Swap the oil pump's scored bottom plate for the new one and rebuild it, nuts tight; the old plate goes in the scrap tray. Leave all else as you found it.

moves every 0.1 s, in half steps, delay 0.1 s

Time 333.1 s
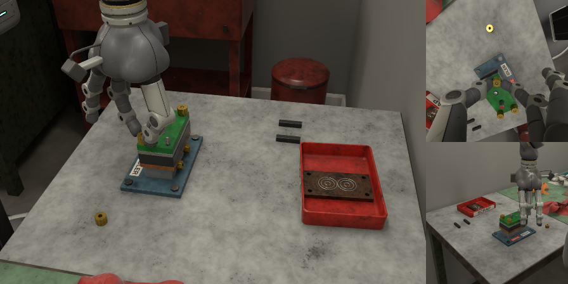C537 R474601399500600500424500564014t500480676i530595676m500518678r470595676e430460453

R498498498500384500500i500502499r500502499
R500500500500386500500t500498500i500514492m500502500r500514493
R502500500500388500500t500498500i500517491r500517491
R500498498500386500500i500516490m500502500r500520488
R500498500500386500500i500514490r500517488
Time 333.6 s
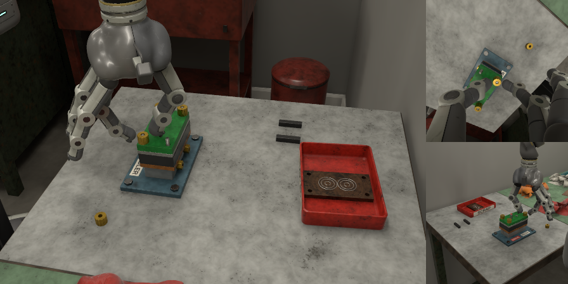C537 R473600399500600500408500460020t500477676i530607670m500521678r470606670e425455440

R500500500500388500500i500512491r500512491
R500500500500388500500r500507494
R500500500500386500500i500505496
R500500500500386500500
R500504500500388502500
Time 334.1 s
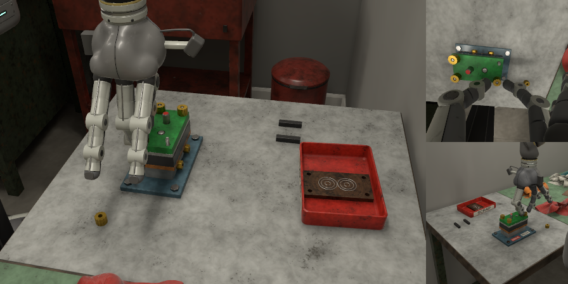C537 R473600399500600500495500400022t500476676i530623658m500522678r470624658e421453431

R500506500500388502500
R500504500502388500500
R500502500502388500500t500505500m500496500
R500500498500386500500
R500500500500398500500t500505500m500496500
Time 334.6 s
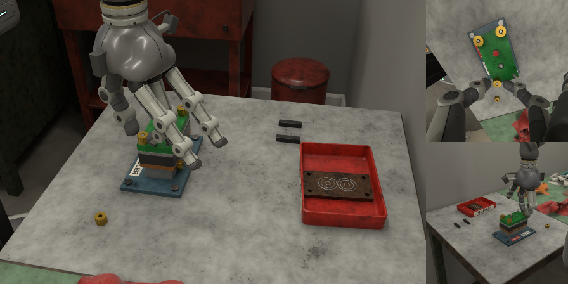C537 R473601399500600500587500450021t500477676i530624657m500521678r470624657e418453422

R500500500500442500500t500502499
R500500500500494500500t500505497i500497503m500493497r500497503
R502500500500552500500t500510496i500493506m500485494r500493506
R502500500500596500500t500513495i500493506m500481492r500493506
R500498500500612500500i500492506r500492506
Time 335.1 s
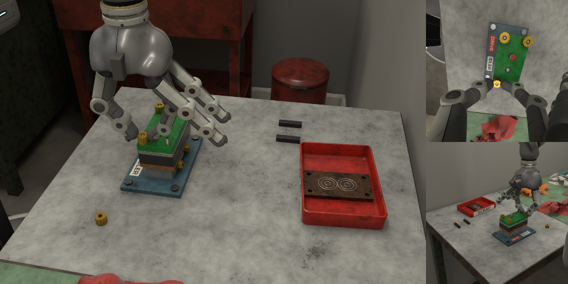C537 R474601399500600500598500479012t500481675i530622660m500516677r470622660e418453420

R500498500500614500500t500513495i500492506m500482493r500492506
R500500500500616500500t500513495i500492506r500492506
R500500500500614500500i500492505m500482492r500492505
R498500500500614500500i500492505r500492505
R498500500498614500500i500494504m500481492r500493504
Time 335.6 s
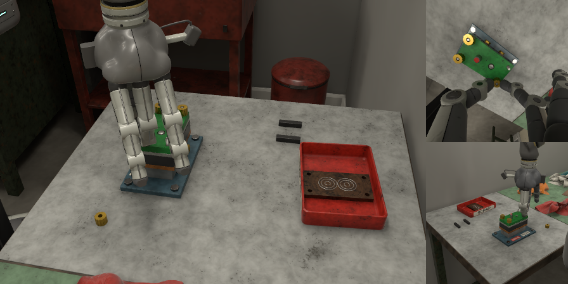C537 R474601399500600500514500401010t500482675i530608670m500516677r470608670e422454430

R498500500498612500500i500493504r500493504
R498500500500612500500i500496502r500494503
R498500500500614500500
R500500502500614500500i500498501r500496502
R500500502500614500500
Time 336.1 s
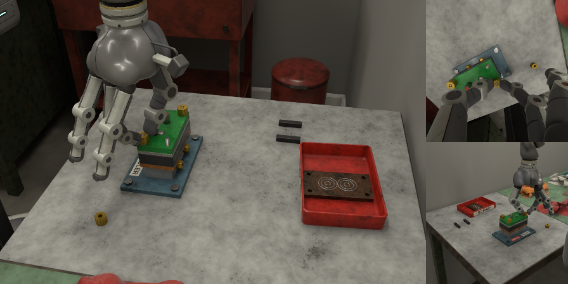C537 R473601399500600500425500434010t500482675i530601674m500515677r470600674e425455437

R498500502498614500500i500497501r500496501
R498500502498614500500
R500500502500612500500e517516539
R500500502500612500500i500497501r500499500
R500500500500602500500
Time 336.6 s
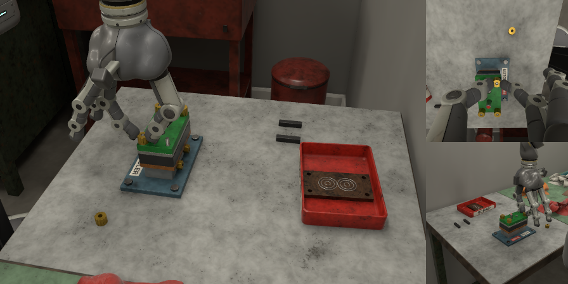C537 R473601399500600500408500538010t500482675i530598675m500516677r470595676e429459449

R500500502500560500500
R500502500500520500500m500482492
Rt500509497i500501499m500491497r500503499
R498504498t500504499i500506497m500497499r500507497
R500500500500500500500t500503499i500511495m500498500r500511495
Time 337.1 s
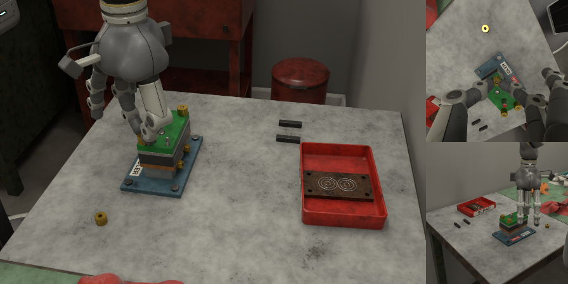C537 R474600399500600500437500578008t500483675i530595676m500514676r470594676e432462456

Ri500512494r500512494
Rt500504499i500510494m500496499r500510494
Ri500507495r500507495
R500500500500500500500i500505497r500505497
Ri500503498
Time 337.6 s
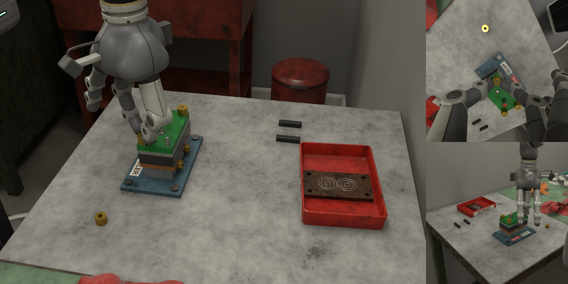C537 R474600399501600500438500578009t500482675i530610668m500515677r470609668e431462456

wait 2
Rr500501499
Rt500502499m500498499r500501500
Rt500499500m500501500r500500501
Rt500498500m500502500r500499501
Rt500497500m500503500r500499500
Rt500496500m500504500
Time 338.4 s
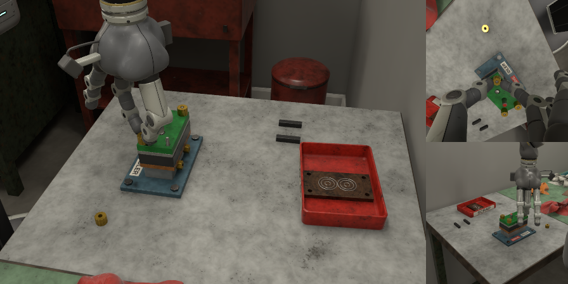C537 R474600399501600500438500578012t500481676i530613666m500516677r470613667e431462456

Rt500494500i500504497m500505500r500505496
Ri500508494m500504501r500508494
Ri500509493m500503501r500509493
R500496498500498500500i500507494r500507494
R498490498500496502500i500505496e498500511
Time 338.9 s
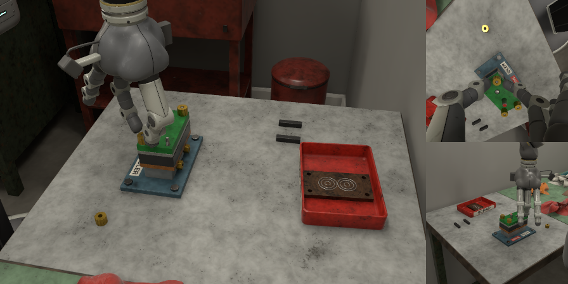C537 R474600399500600500437500578024t500475676i530621659m500522678r470622659e431462455

R498480498e495502522
R498472500500498500500m500501500r500502499e488496519
R491472488500476500500e480482492
R481482469500442500500e476474458
R474502459500420500500e482478438
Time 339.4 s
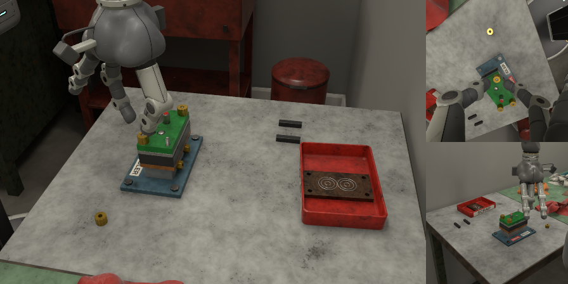C537 R472594397500600500426500567025t500475676i530625657m500523678r470625657e428460457

R471520453500410500500
R471532453500408500500
R471538453500406500500
R469540454500406500500
R469542454500408500500
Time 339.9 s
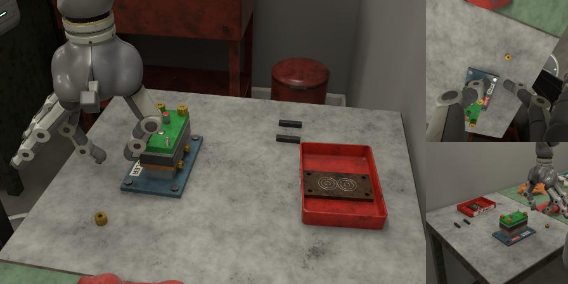C537 R464602384500600500401500485025t500475676i530625657m500523678r470625657e427457438

R472542457500412498500
R478534466500430498500
R483522477500452500500
R492510490498476500500
hold
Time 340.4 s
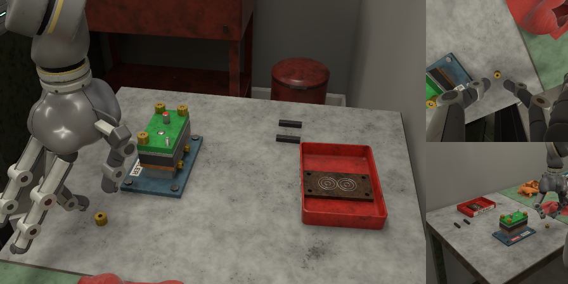C537 R458611375500600500431500428025t500475676i530625657m500523678r470625657e428459422

hold
hold
hold
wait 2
R500502498
hold
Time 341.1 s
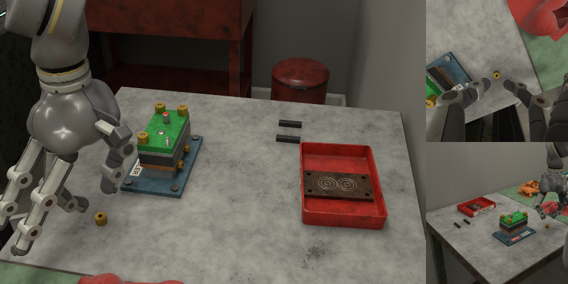C537 R458611375500600500431500427025t500475676i530625657m500523678r470625657e428459421

hold
R500502500
R500520500
R500538500
R500540500
R498534500
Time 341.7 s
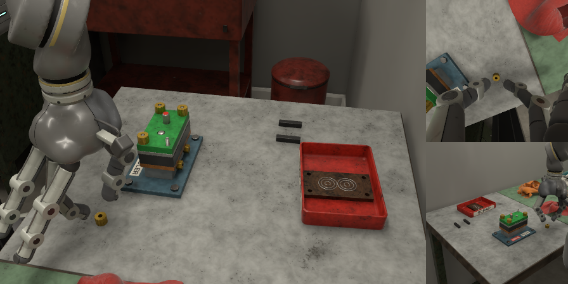C537 R458615375500600500431500427025t500475676i530625657m500523678r470625657e431462419

R498524502
R500516500
hold
R500502500
hold
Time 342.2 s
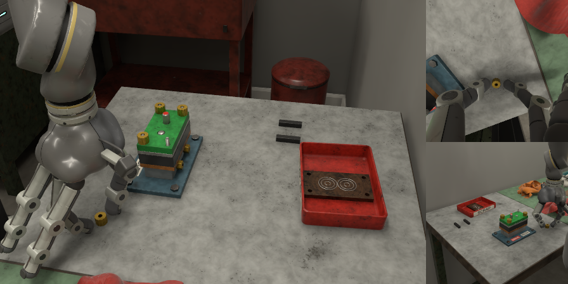C537 R458621374500600500431500427025t500475675i530625657m500523678r470625657e434465416

Rt500503500m500496500
Rt500504500m500495500
hold
Rt500504500m500496500
Rt500500501m500499500
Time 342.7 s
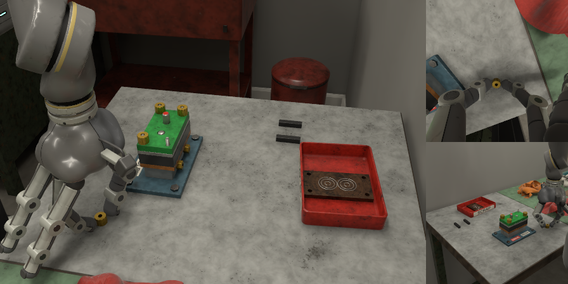C537 R458621375500600500431500427017t500478675i530625657m500519678r470625657e434465416

Rt500503499i500498502m500494498r500498502
Rt500507497i500493506m500488495r500494505
Rt500511496m500483493r500493506
Ri500492506m500485494r500492506
Ri500492506r500492506
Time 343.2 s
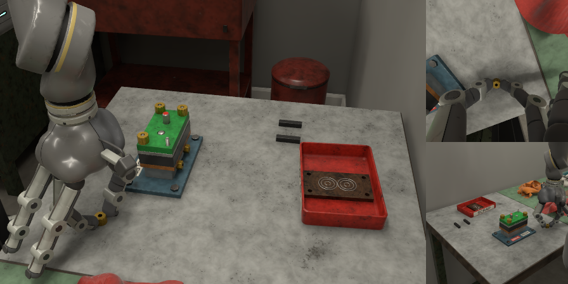C537 R458622375500600500431500427011t500480675i530618662m500515677r470619662e434465416

Ri500492506r500492506
Ri500492505r500492505
Ri500492505r500492505
R500498500i500492505r500492505
R500492500i500492505r500492505
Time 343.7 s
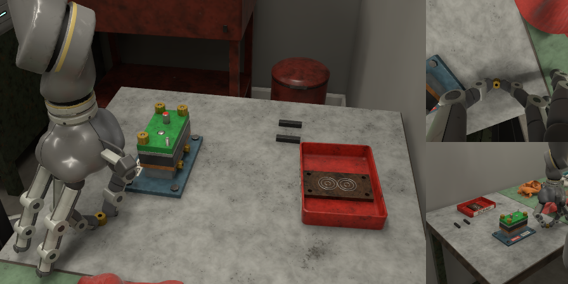C537 R458621374500600500431500427011t500480675i530606671m500515677r470607670e434465416

R500482500r500493504
R502460502500494500500
R506438507502484500500
R518422518500460500500
R533416527500432500500r500498501
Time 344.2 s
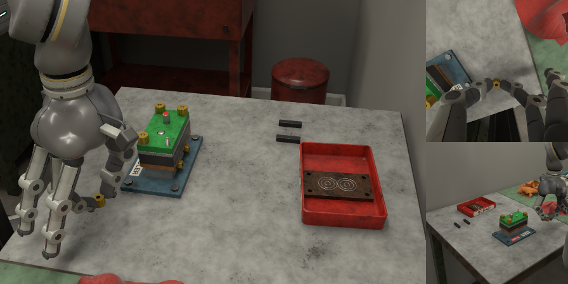C537 R459610376500600500439500421011t500481675i530600675m500515677r470599675e429460420

R547428537500408502500
R553444543500394502500
R556460547500388502500
R553472545500390500500
R553482543500392500500
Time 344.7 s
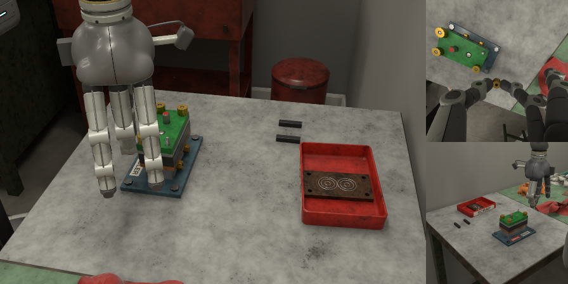C537 R472594387500600499529499404011t500481675i530599675m500515677r470597676e417452426

R550488542502398502500
R540494534502418502500
R528498522500444500500
R515500513500472498500
R505500505502492498500
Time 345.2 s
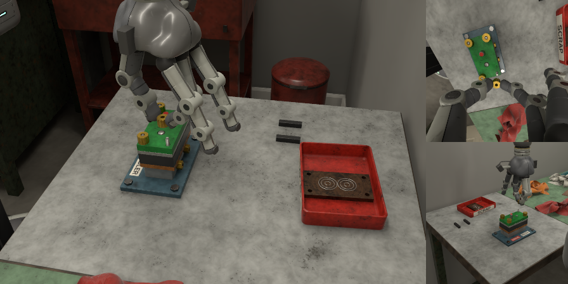C537 R483592396499600499587500451011t500481675i530599675m500515677r470597676e419453425

hold
R498500498
hold
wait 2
R500502500
R500508500
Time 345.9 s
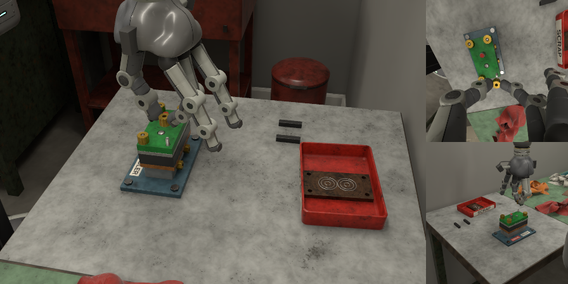C537 R483592396500600500588500452011t500481675i530599675m500515677r470597676e419453424

R500510500
R502510500
R500510500
R500510502
R500512502
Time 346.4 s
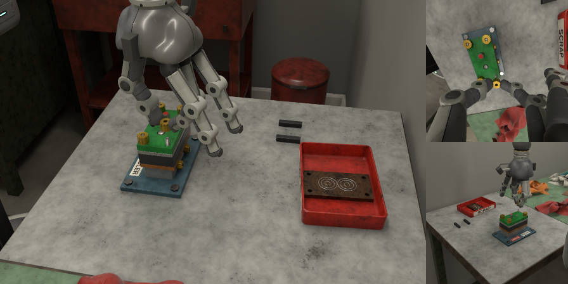C537 R483594396500600500588500452011t500481675i530599675m500515677r470597676e420454424

R500512500
R500510500
R500510500
R500510500
R500510500
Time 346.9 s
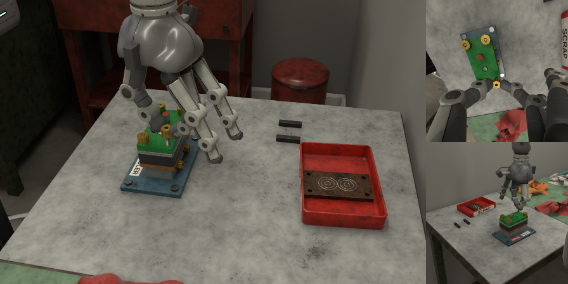C537 R484598397500600500588500452011t500481675i530599675m500515677r470597676e422455423

R500510498
R500512498
R500510500
R500506502
hold
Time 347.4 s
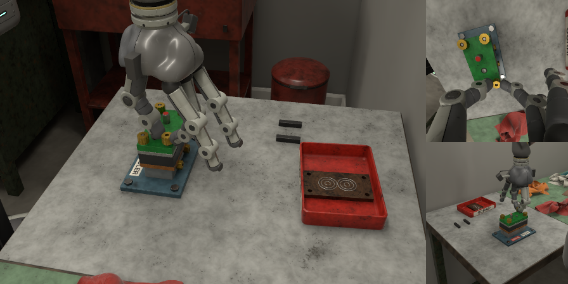C537 R484601396500600500588500452011t500481675i530599675m500515677r470597676e424457422

R500500500
hold
hold
R500500500500548500500
R498500498500596500500
R498500498500610500500
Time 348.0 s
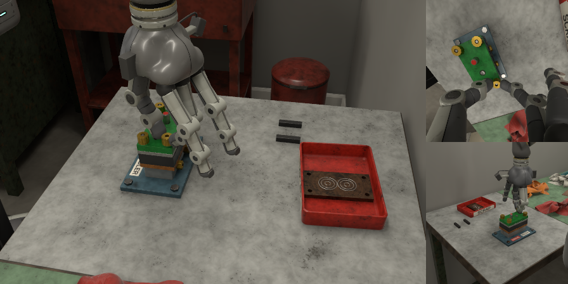C537 R483601396500600500573500431011t500481675i530599675m500515677r470597676e425457424

R498500500500612500500
R498500500500612502500
R498500500500612502500
R498500500500612500500
R498500500500612500500
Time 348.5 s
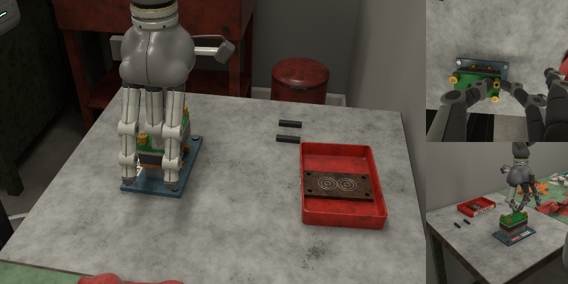C537 R483601396500600500473500404011t500481675i530599675m500515677r470597676e429458433

R498500500500612500500
R500500502498612500500
R498500502498610500500
R500502502500610500500
R500500502500612500500
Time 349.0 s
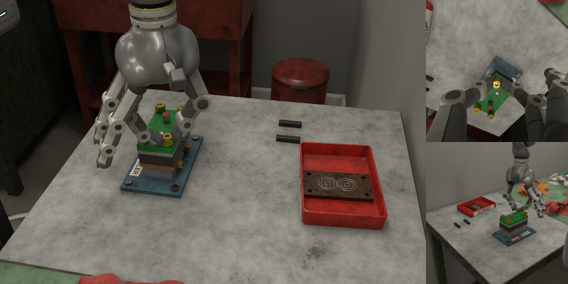C537 R483601396500600500400500491011t500481675i530599675m500515677r470597676e434462447

R500500502500612500500
R500502502500612500500
R500500502500604500500t500507497m500489496
R502500502500562500500t500502499m500496499
R500498500500512500500t500499500m500501500
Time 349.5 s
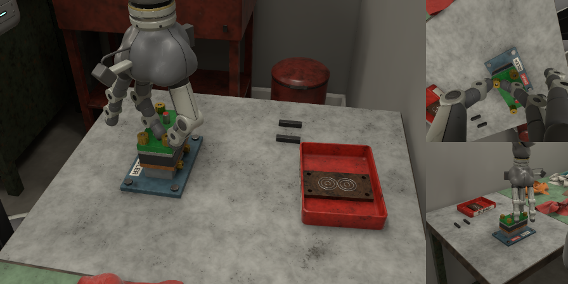C537 R483601397500600500431500573012t500481675i530599675m500516677r470597676e438469458

R500496500500452500500t500498500m500502500
R500494500500404500500t500497500m500503500
R500496498500388500500e475466444
R500498498500386500500
R500498500500386500500i500509494m500502500r500510494
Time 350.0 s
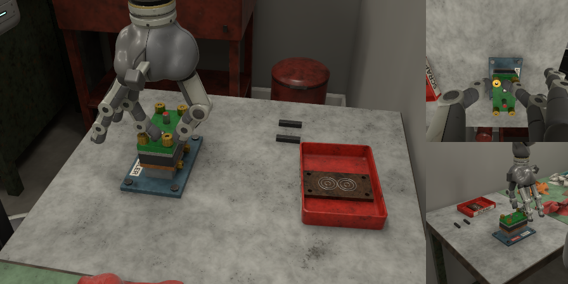C537 R483600397500600500401500514018t500477675i530599675m500519678r470597676e435464451

R500500500500386500500i500514491m500502500r500516490
R500500498500386500500i500516490m500502500r500520487
R502500498500386500500t500499500i500516489r500516489
R500502500500388500500i500511491r500511491
R500506500500388500500r500506495
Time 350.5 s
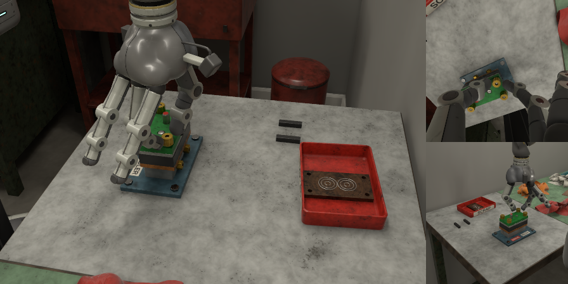C537 R483600396500600500444500417021t500476675i530619662m500521678r470619662e430459438

R500506500500388500500i500505496r500504497
R500502500502388500500t500503500m500497500r500503498
R500498500502386500500t500504500m500496500
R500498500500394500500
R500500500500436500500t500504500m500497500
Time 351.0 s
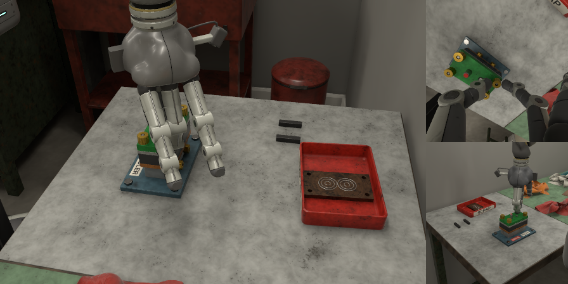C537 R483601396500600500549500413017t500478675i530624658m500519678r470625657e427457428

R500500500500488500500t500501500i500499500m500497499r500499501
R500500500500548500500t500505498i500496504m500491496r500496504
R500500500500594500500t500509496i500493506m500485494r500493506
R500500500500612500500i500492506r500492507
R500500500500616500500t500510496i500492506m500485494r500492506
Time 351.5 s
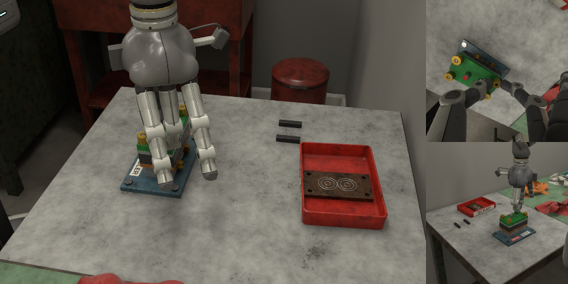C537 R483601396500600500521500402012t500480675i530619662m500516677r470620661e427457429

R498500500500614500500i500492506r500492506
R500500500500614500500i500492505r500492506
R500500500500614500500i500492505r500492505
R500498502500612500500i500492505m500486495
R500498500500612500500i500492505r500497502
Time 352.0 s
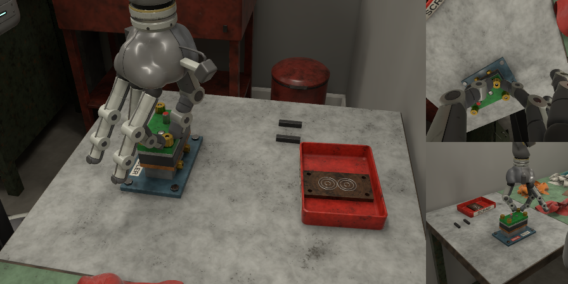C537 R483601396500600500421500439012t500481675i530607670m500516677r470607671e431460439

R500500500500614500500i500492505r500495503
R500500500498614500500
R500500500498612500500i500497501m500485494r500498501
R500500500500612500500r500499500
R500500500500604500500t500507498i500501500m500489496
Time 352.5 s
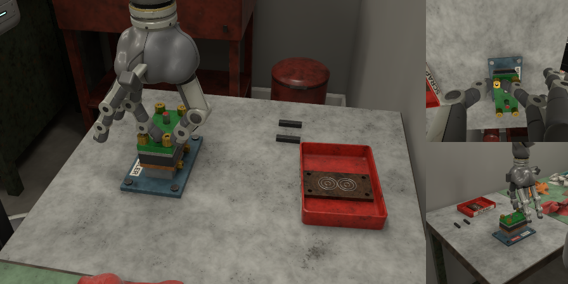C537 R483601397500600500410500543012t500481675i530597675m500516677r470602673e436465453

R500498500500564500500t500502499i500501500m500496499
R500498500500512500500t500499500m500501500
R500496500500454500500t500498500m500502500
R500494500500406500500t500498500m500502500e475466452
R500494498500388500500
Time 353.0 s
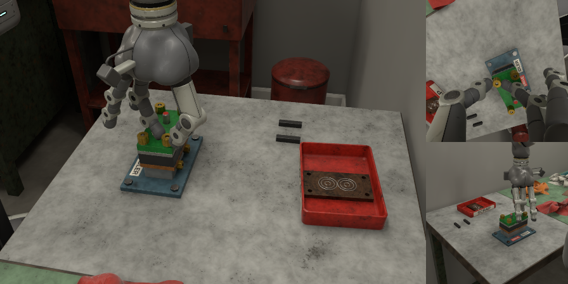C537 R483601397500600500417500555016t500479675i530598675m500518678r470602673e438468457

R500496498500386500500
R500500500500386500500
R500500500500386500500i500512493m500502500r500511494
R500500500500386500500t500499500i500518488m500503500r500515490
R500500500500386500500i500517488r500513491
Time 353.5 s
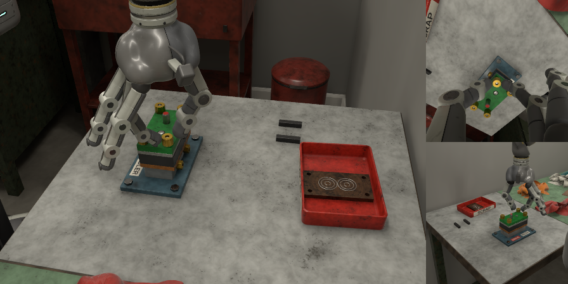C537 R483600396500600500414500449019t500478675i530604672m500520678r470609670e432461443

R500504500500388500500t500498500i500513490
R500506500502388500500i500509493
R498504500502388502500i500507495r500506495
R500500500500388500500t500503500i500505496m500497500r500511491
R500500500500386500500m500496500
